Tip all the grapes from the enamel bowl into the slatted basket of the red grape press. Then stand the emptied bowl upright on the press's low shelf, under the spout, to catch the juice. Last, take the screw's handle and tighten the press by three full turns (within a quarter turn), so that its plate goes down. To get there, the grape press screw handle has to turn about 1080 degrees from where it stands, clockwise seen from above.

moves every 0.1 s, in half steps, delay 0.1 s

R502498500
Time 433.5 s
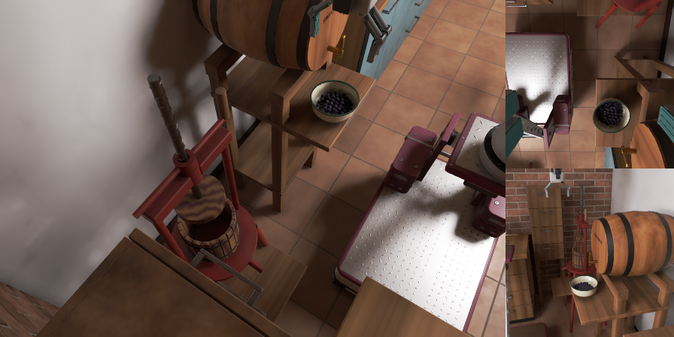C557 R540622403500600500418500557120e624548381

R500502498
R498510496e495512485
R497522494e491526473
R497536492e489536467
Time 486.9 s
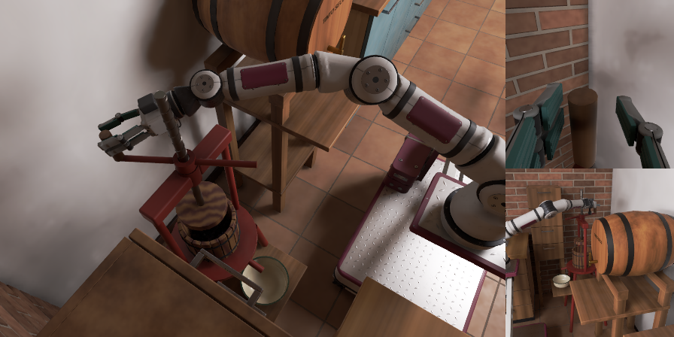C557 R410656375408521468467500594051e554643393

R500496500
hold
R502496500500500500470
hold
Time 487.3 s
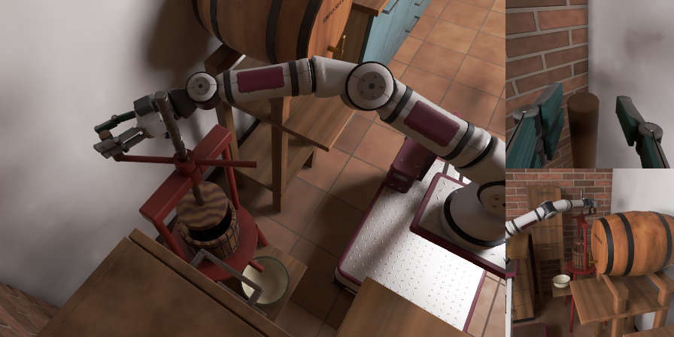C557 R409656375408521468467500594047e554643392

hold
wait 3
R502494502500500500496
hold
hold
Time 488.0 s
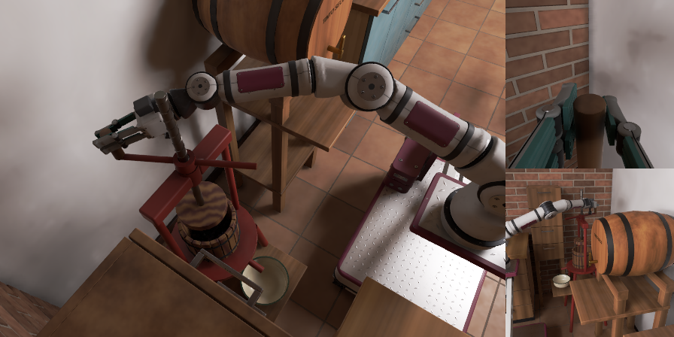C557 R409656375408522468467500594024e554643392

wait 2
R509494531500502502500
R516494560500504504500
R530494585500504502500
R543494593500506498506
R559494592500506496500
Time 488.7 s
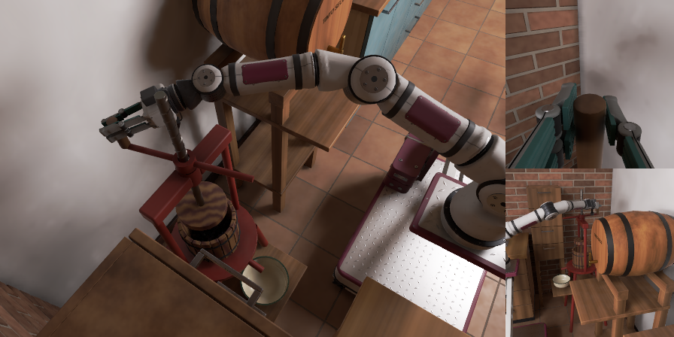C557 R413656388406520471470500596025e560642402

R570494583500506496500
R580494570502508496500
R589494561502508496500
R598494548500508496500
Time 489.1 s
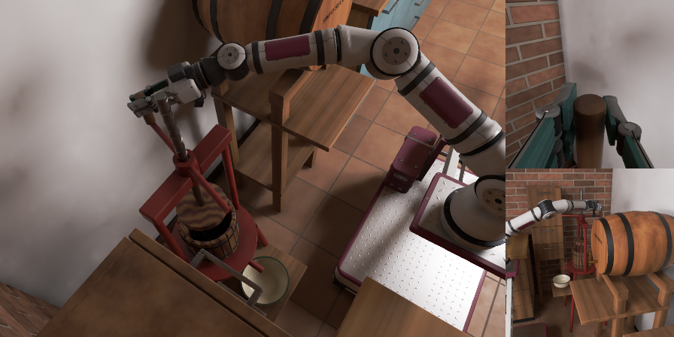C557 R431656406405524478477500597025e577634415

R601494536500510496500
R605494520500508498500
R608494506500508498500
R607494492502510496500
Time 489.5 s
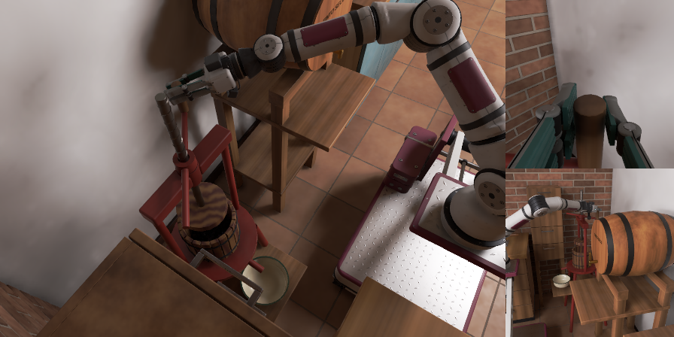C557 R450656410404525484484500599025e598625423

R604496480502508496500
R600496465500508498500e584466502
R593496453500508498500e574472499
R584496440500508498500e558466485
